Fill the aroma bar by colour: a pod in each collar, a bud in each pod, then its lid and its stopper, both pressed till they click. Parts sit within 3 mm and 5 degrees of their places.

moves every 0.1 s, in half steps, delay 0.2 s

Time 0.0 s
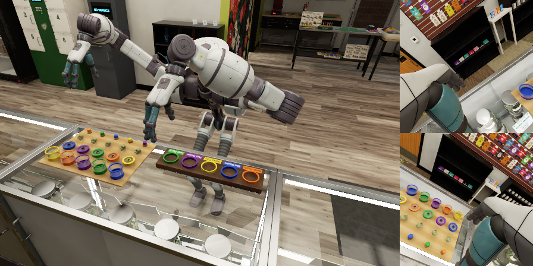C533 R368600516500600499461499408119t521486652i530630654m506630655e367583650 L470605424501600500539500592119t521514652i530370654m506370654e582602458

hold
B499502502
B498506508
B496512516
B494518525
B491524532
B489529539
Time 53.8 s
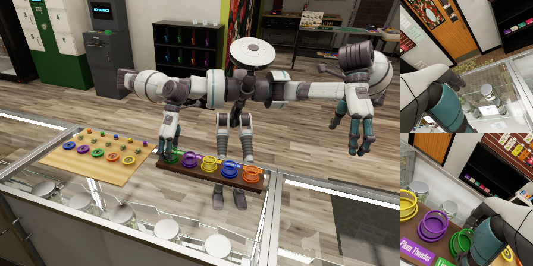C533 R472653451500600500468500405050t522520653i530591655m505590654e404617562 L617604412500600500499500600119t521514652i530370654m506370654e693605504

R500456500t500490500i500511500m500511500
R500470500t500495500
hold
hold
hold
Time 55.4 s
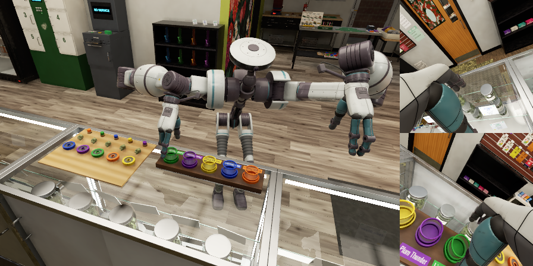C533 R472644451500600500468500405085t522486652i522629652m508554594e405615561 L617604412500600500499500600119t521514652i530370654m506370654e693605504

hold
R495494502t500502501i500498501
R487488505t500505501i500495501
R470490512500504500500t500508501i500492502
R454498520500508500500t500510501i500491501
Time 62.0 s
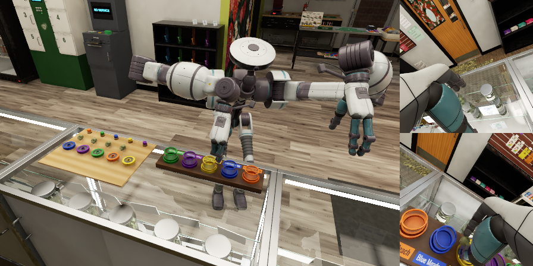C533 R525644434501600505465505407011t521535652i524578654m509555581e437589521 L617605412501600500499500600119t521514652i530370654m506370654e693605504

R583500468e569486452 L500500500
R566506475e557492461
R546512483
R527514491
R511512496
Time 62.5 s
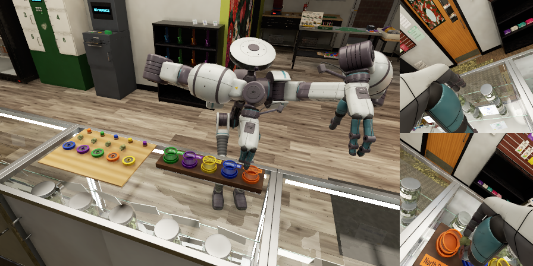C533 R549644425501600506468506405011t521535652i524578654m509555581e456584507 L617605412500600500499500600119t521514652i530370654m506370654e693605504

R501508498
hold
Rt502504500
hold
Rt501503500i500497499
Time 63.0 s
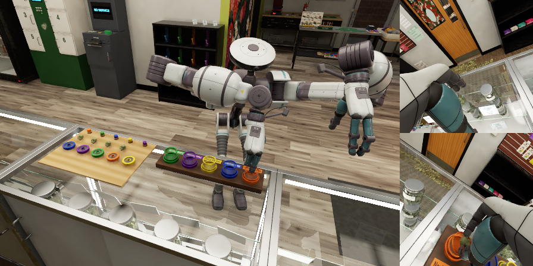C533 R553646424502600505468505405011t521535652i524578654m509555581e459585505 L617604412501600500499500600119t521514652i530370654m506370654e693605504

Rt499501500i500499500
Rt499500499i500501500
Rt499499499
Ri500501500
Rt500499500i500501500
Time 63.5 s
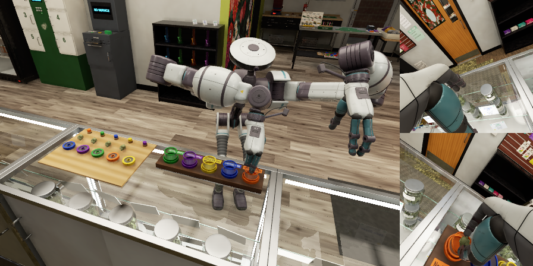C533 R553646424502600505468505405013t522534653i523579655m509555581e459585505 L617605412500600500499500600119t521514652i530370654m506370654e693605504

Rt500497500i500503500
Rt500492501i499509500m500499504
Rt500490501i498511500m500500507
Rt500488500i498513500m500499509
Rt500490500i499511500m499500507
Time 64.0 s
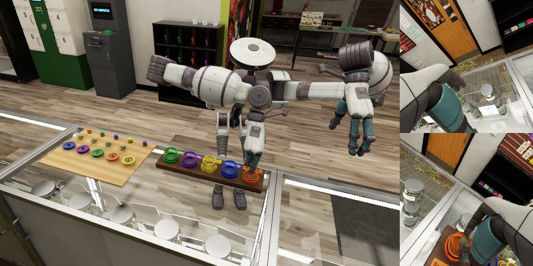C533 R553646424502600505468505405018t521531653i523583655m509555581e459585505 L617605412500600500499500600119t521514652i530370654m506370654e693605504

Rm499500505
Rt500497500
Rm500500502
R500498500
R497490496
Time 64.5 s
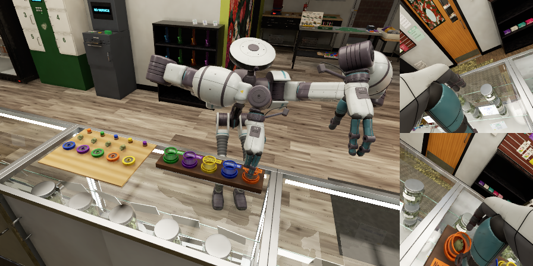C533 R553646424502600505468505405038t521517653i521598655m508554592e459585505 L617605412500600500499500600119t521514652i530370654m506370654e693605504

R491480491497500501500
R477476479495500502500
R463478471492500503500
R462484468
R470490474496500503500
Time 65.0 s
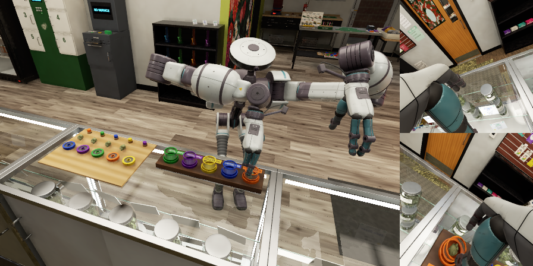C533 R550643421501600503468503405039t521517653i521599655m508554593e458584506 L617604412500600500499500600119t521514652i530370654m506370654e693605504

R485496486497500501500
R496500496
hold
hold
hold
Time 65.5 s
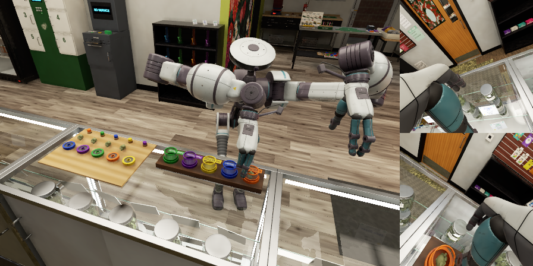C533 R544641417500600500468500405039t521517653i521599655m508554593e456584508 L617605412500600500499500600119t521514652i530370654m506370654e693605504

R509504496e504508491
R518510491
R524520487
R524526487
R515530492
R506528496
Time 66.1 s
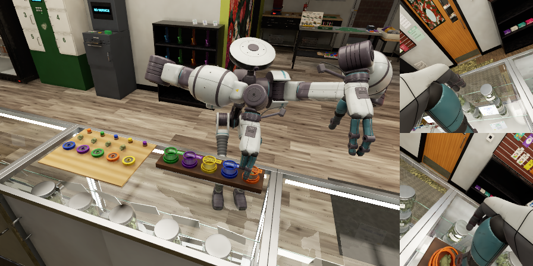C533 R547643415500600500468500405039t521517653i521599655m508554593e458585505 L617604412501600500499500600119t521514652i530370654m506370654e693605504

R500522500
R500516500
R500514500
R502514501
hold
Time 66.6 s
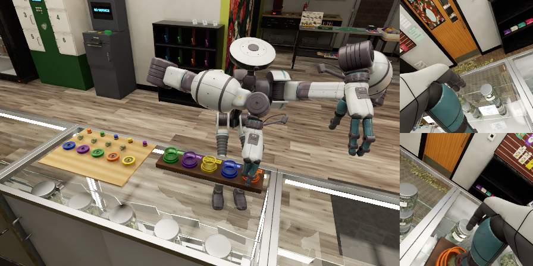C533 R549649414500600500468500405039t521517653i521599655m508554593e460587503 L617604412501600500499500600119t521514652i530370654m506370654e693605504

R503506504
R504504504e499506497
R504502504e499506497
R504498502e501502498
R502492501e500500500
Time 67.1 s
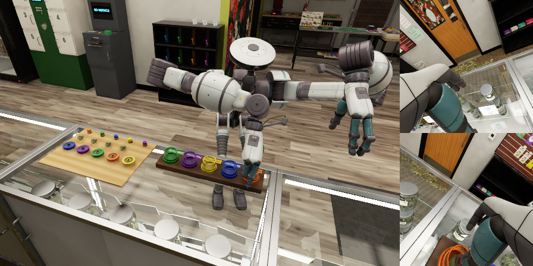C533 R550651415500600500468500405039t521517653i521599655m508554593e460588503 L617604412500600500499500600119t521514652i530370654m506370654e693605504

R499482502
R496472503
R487464503
R479462507
R472468506
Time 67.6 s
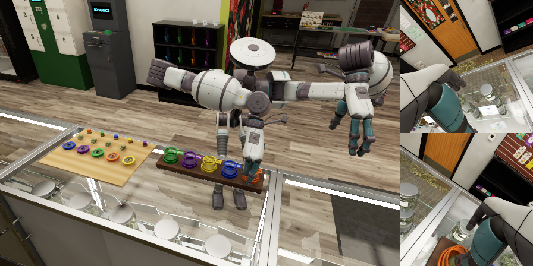C533 R550647415500600500468500405039t521517653i521599655m508554593e459587503 L617605412500600500499500600119t521514652i530370654m506370654e693605504

R474478507
R484492505
R495498502
hold
hold
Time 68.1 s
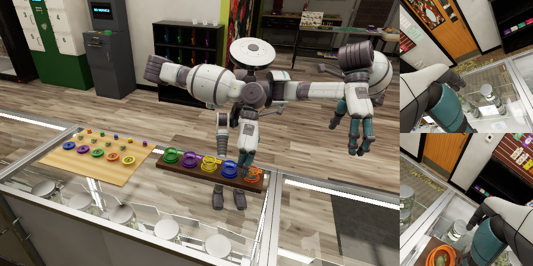C533 R544641417500600500468500405039t521517653i521599655m508554593e456585507 L617604413500600500499500600119t522514652i530370654m506370654e693605504

hold
R492494503
R483488507
R465488516e468508520
R448494523
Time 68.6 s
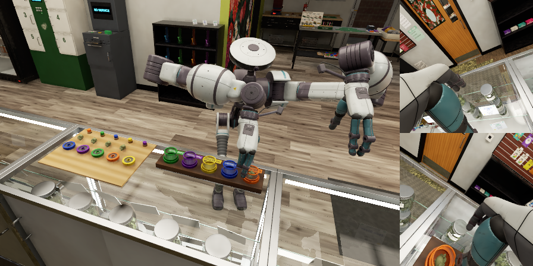C533 R544641417500600500468500405039t521517653i521599655m508554593e455585507 L617605412500600500499500600119t521514652i530370654m506370654e693605504

R426500532
R413502540
R402506545500502500500e421526561
R397506545500504500500e421532565
R395506546500506500500e423536569
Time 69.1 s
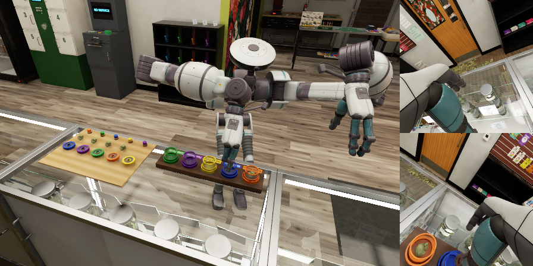C533 R530639423500600500468500405039t521517653i522599655m508554593e443587516 L617605412500600500499500600119t521514652i530370654m506370654e693605504

R396508547502506501500e427538571
R396506547e430540574
R396506547499504502500e435542577
R396506547499506502500e438546579
R396506547e443552579
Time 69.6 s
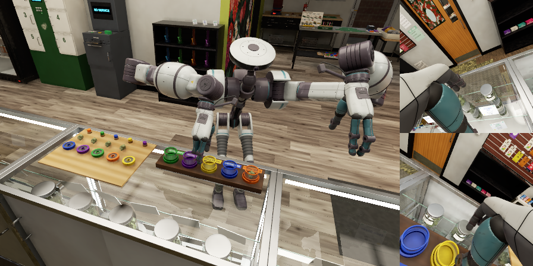C533 R503641434500600499464499407039t521517653i522599655m508554593e423597534 L617604412500600500499500600119t521514652i530370654m506370654e693605504

R396506547502504501500e447554579
R396506547500504500500e451560581
R396506547500506500500e456562579
R396508547
R396508547501504503500
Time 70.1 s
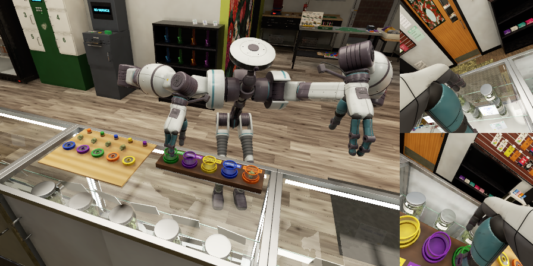C533 R477642446500600498461498408039t521517653i522599655m508554593e408610555 L617604412500600500499500600119t521514652i530370654m506370654e693605504

R396512547501504503500
R397514545499506502500
R399518546500506500500
R397520545
R399522546499504502500
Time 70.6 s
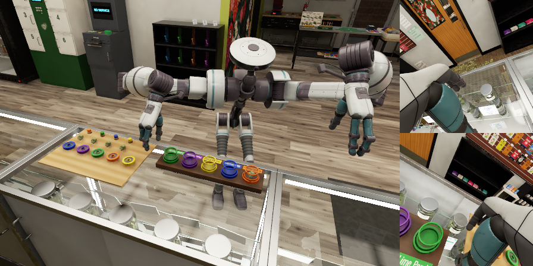C533 R450645458499600497457497410039t521517653i522599655m508554593e400628574 L617605412500600500499500600119t521514652i530370654m506370654e693605504

R399522546499504502500
R403520543
R414518538502502501500e501550552
R426516532
R445512524
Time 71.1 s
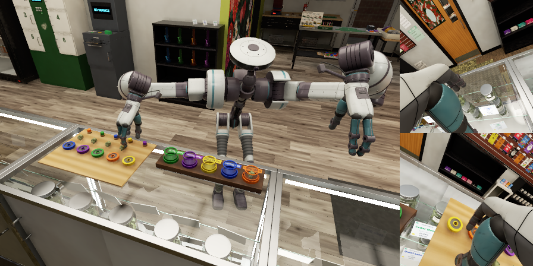C533 R424650469499600497454497411039t521517653i522599655m508554593e397647591 L617604412500600500499500600119t521514652i530370654m506370654e693605504

R462508517
R480504508
hold
hold
hold
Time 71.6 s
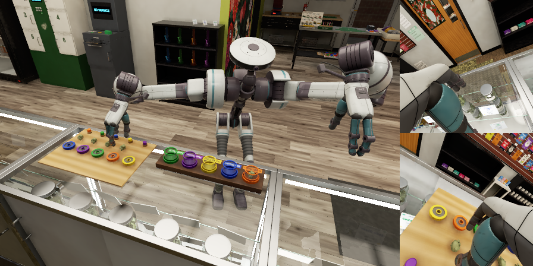C533 R411653474499600497454497411039t521517653i522599655m508554593e398654598 L617605412500600500499500600119t521514652i530370654m506370654e693605504

hold
R505508498t500502500i500498500
R509520496t500505500i500495500
R509530496
R506534496t500504500i500495500
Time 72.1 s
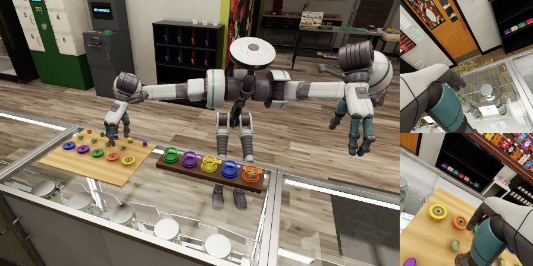C533 R411653474499600497454497411038t521517653i522598655m508554593e398654598 L617604412500600500499500600119t521514652i530370654m506370654e693605504

R503532499t500504500i500495500
R500526500i500495500
R500516500t500503500i500495500
R500512500t500503500i500495500
Rt500504500i500495500
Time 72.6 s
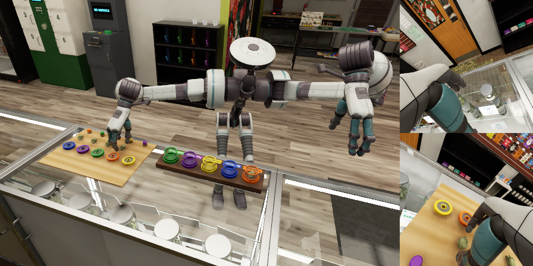C533 R413661474498600497454497411028t521524653i522591655m508554593e398656600 L617605412500600500499500600119t522514652i530370654m506370654e693605504

Rt500504500i501495500
Rt500504500i501495500
Rt500504500i501495500
Rt500504500i500495500
Rt500504500i500495500
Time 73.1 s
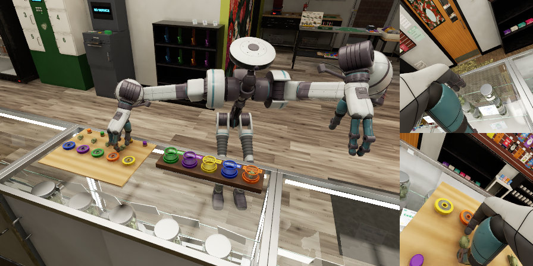C533 R413662474499600497454497411020t521529653i523584655m508554593e399657600 L617605412500600500499500600119t521514652i530370654m506370654e693605504

Rt500504500i500495500
R500498500t500502499i500497499
Rt500505499i501494498m500500497
R500496500i501495498m500499496
R500496500t501507499i501494499
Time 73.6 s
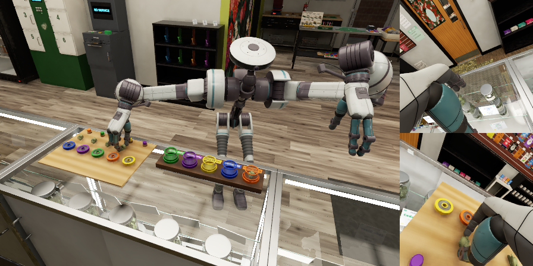C533 R413662474499600497454497411015t521532653i523580655m508554593e399657600 L617605412500600500499500600119t521514652i530370654m506370654e693605504

R500494500m500500496
R500494500m500500496
R501490498m500500496
R503484499m500500496
R508476497
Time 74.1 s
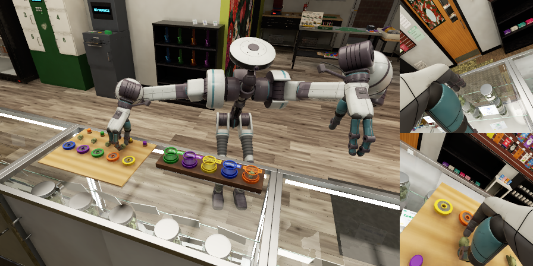C533 R413661474499600497454497411013t521533653i524578655m508554588e399656600 L617605412500600500499500600119t521514652i530370654m506370654e693605504

R524470492m500501497
R544466484
R566468475
R583472468
R597474463
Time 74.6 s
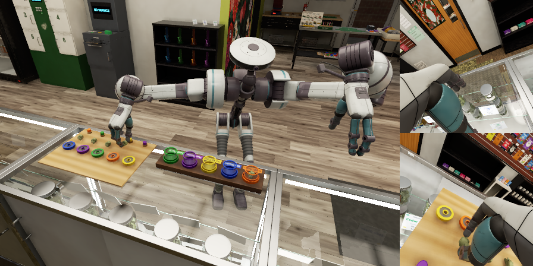C533 R416656473499600497454497411012t522534653i524577655m509554582e398652596 L617604412501600500499500600119t521514652i530370654m506370654e693605504

R605474460501496498500
R607472460503494499500
R607472460504494497500e511424425
R607474460504494497500e515428425
R607482460504494497500e521426426
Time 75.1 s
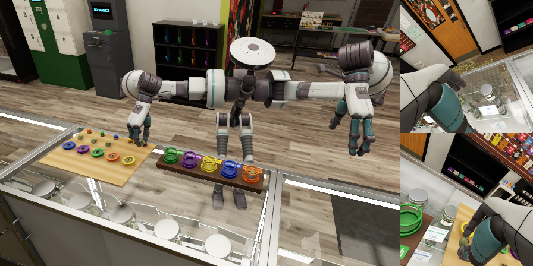C533 R441648463499600498456498410012t522534653i524577655m509555582e398635582 L617604412501600500499500600119t522514652i530370654m506370654e693605504

R607486460501494498500e527422428
R607492460501494498500e530432426
R610496459502494496500
R610500459504494497500
R610498459503494499500
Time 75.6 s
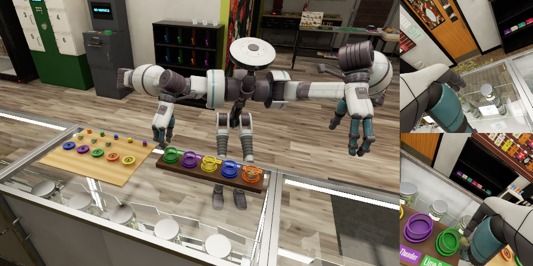C533 R469643453500600501460501408012t522534653i524577655m509555582e404616562 L617604412501600500499500600119t521514652i530370654m506370654e693605504

R608498458503494499500e552444418
R610498459501494498500
R608500458502494496500
R608498458501494498500
R607500460501494498500e570462423
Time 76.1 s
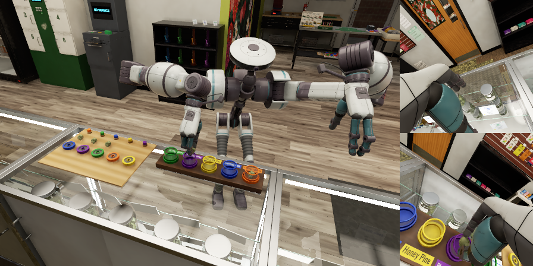C533 R497643443501600504465504406012t522534653i524577655m509555582e417600541 L617605412501600500499500600119t521514652i530370654m506370654e693605504

R602500461e567470428
R590500467e563478435
R574504472e554480449
R557508479
R535514488
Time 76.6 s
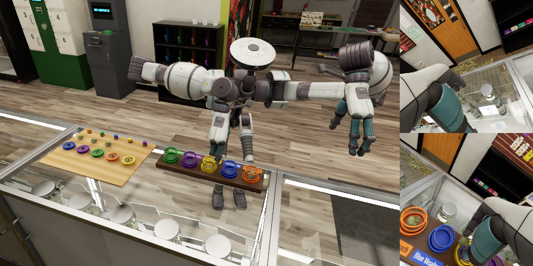C533 R523643434501600505468505405012t522534653i524577655m509555582e435590523 L617605412501600500499500600119t521514652i530370654m506370654e693605504

R516514495
R505510498
hold
hold
R500500500
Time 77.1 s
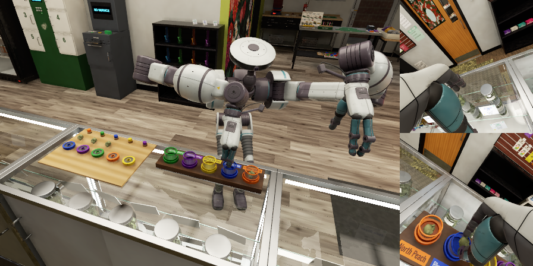C533 R532646431502600505468505405012t522534653i524577655m509555582e441588517 L617605412500600500499500600119t521514652i530370654m506370654e693605504

hold
Rt500503499i500497499
Rt499500500i500499500
Rt500499500i500501500
Rt500499500
Ri500501500
Rt501499500i500502500
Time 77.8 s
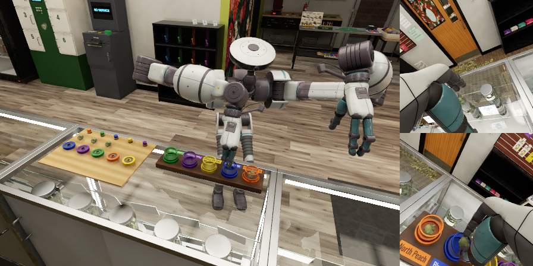C533 R532646431502600505468505405013t521533653i524578655m509555582e441588517 L617605412500600500499500600119t521514652i530370654m506370654e693605504

Rt500495500i499506500m500500501
Rt500491500i498512499m500498504
Rt500489500i498513500m500497505
Rt500489500i498513500m500498505
Rt500491500i499509500m500501507
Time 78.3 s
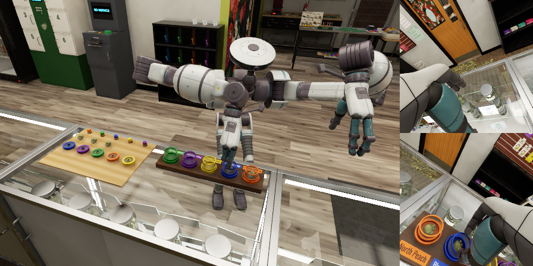C533 R532646431502600505468505405024t521526653i522587654m509554584e441588517 L617605412500600500499500600119t521514652i530370654m506370654e693605504

Rt500495500i500506500m500502506
Rt500499500
hold
R498494499
R494484495
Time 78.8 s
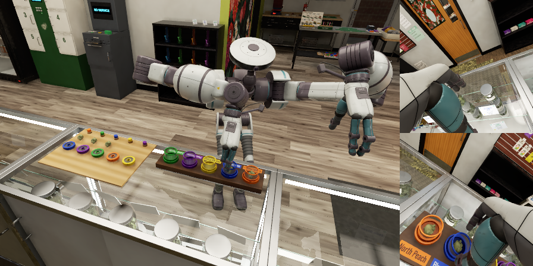C533 R532646431502600505468505405039t521517653i521599655m509554592e441588517 L617605412500600500499500600119t521514652i530370654m506370654e693605504

R484478488497500501500
R470478474495500502500
R462484468493500501500
R464488469495500502500
R477494479
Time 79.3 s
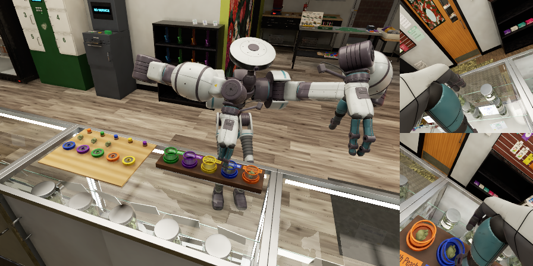C533 R529643428501600503468503405039t521517653i522599655m509554592e440588518 L617604412500600500499500600119t521514652i530370654m506370654e693605504

R491496491497500501500
hold
hold
hold
R492496503
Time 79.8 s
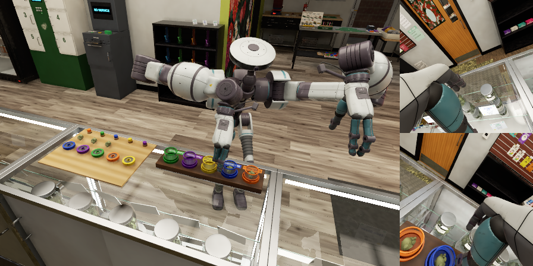C533 R524641423500600500468500405039t521517653i522599655m509554592e439588519 L617605412500600500499500600119t521514652i530370654m506370654e693605504

R484490505e488506510
R466490514e474512521
R448494523e461518534
R428498533e446524549
R413504540e439532559
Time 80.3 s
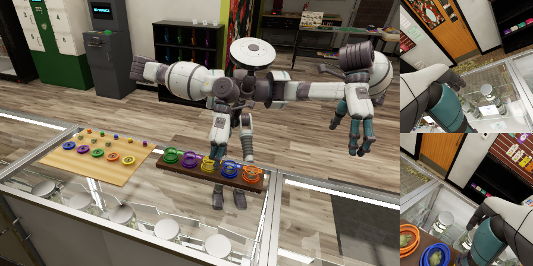C533 R520639425500600500468500405039t521517653i522599655m509554592e436589521 L617605412500600500499500600119t521514652i530370654m506370654e693605504

R403506543e431538571
R399510546e431546575
R396510547e433550581
R396510547e441554578
R397508545499500502500
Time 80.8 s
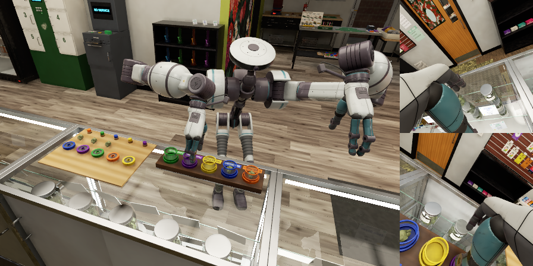C533 R497640435500600499468499405039t521517653i522599655m509554592e420598537 L617604412500600500499500600119t521514652i530370654m506370654e693605504

R399508546
R399508546
R396508547
R396508547
R397510545
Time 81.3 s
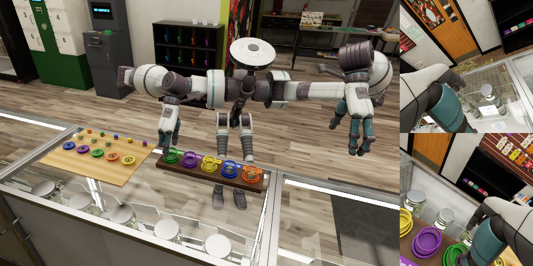C533 R470643447500600498468498405039t521517653i522599655m509554592e406612558 L617604412500600500499500600119t521514652i530370654m506370654e693605504

R399512546
R397512545499502502500
R397514545
R399516546
R399516546500500500500
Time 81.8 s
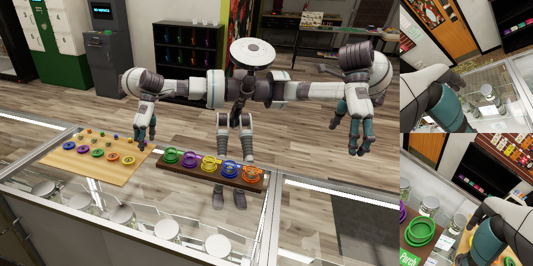C533 R446645457500600498468498405039t521517653i522599655m509554592e399630577 L617605412500600500499500600119t521514652i530370654m506370654e693605504

R397514545e497566561
R397514545e500556558
R399516546499500502500e505554549
R399516546e506556546
R403514543e507550539
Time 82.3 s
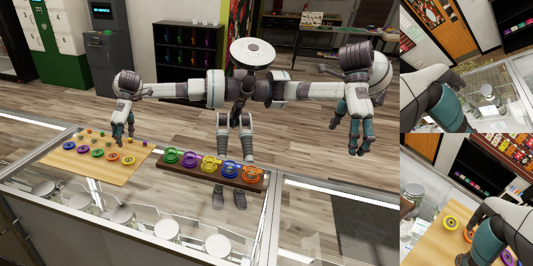C533 R418649469500600497468497405039t521517653i522599655m509554592e397648593 L617605412500600500499500600119t521514652i530370654m506370654e693605504

R412512539e506534532
R429510531
R446508522
R462506517
R479504510
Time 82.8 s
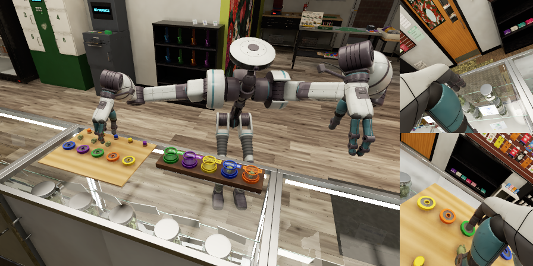C533 R397652478500600496468496405039t521517653i522599655m509554592e399659602 L617605412500600500499500600119t522514652i530370654m506370654e693605504

hold
hold
hold
hold
R505508498t500502500i500498500
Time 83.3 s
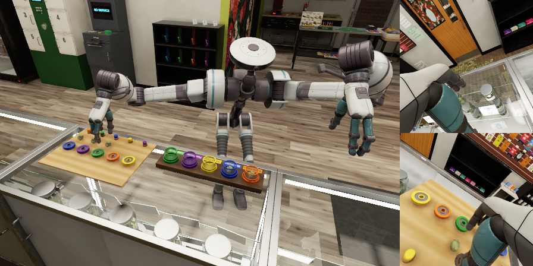C533 R392653481499600497468496405039t521517653i522599655m509554592e399661604 L617604412500600500499500600119t521514652i530370654m506370654e693605504

R509518496t500506500i500495500
R509530496
R506534496i500495500
R504534500500498500500t500503500i500495500
R502526501t500503500i500495500
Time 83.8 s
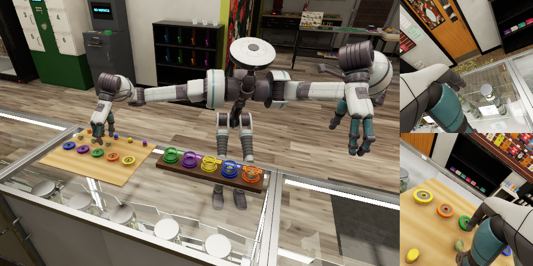C533 R393657480499600497468497405032t521522653i522594655m509554592e400662605 L617605412500600500499500600119t521514652i530370654m506370654e693605504

R500518500t500503500i500494500
R500510500t501504500i501494500
R500506500i501494500
Rt500504500i501494500
Rt500504500i501495500
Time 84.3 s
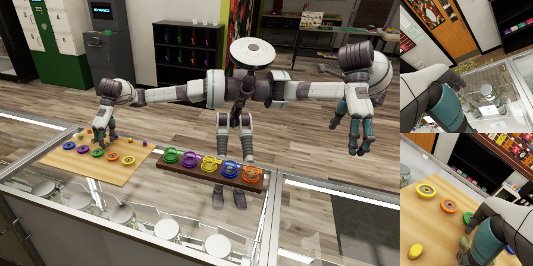C533 R394662480499600497469497405025t521526653i522587655m509554592e400664607 L617604412500600500499500600119t521514652i530370654m506370654e693605504

Ri500495500
Rt500504500i500495500
Rt500504500i500495500
R500498500t500501500i500498500
Rt500504499i501496498m500500499
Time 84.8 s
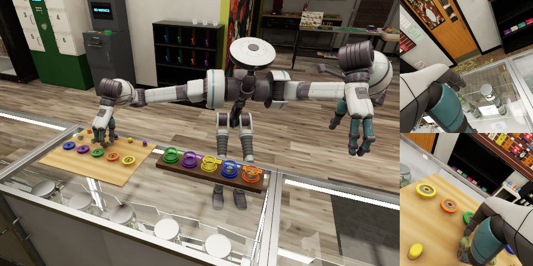C533 R394662480499600497469497405016t522530653i523580655m509554592e400664607 L617605412500600500499500600119t521514652i530370654m506370654e693605504

R500498500t500505499i501494498m500499496
R500498500t500507499i501493499
R500496500i501494499m500500496
R500494500m500500496
R500492500t501506499m500500496
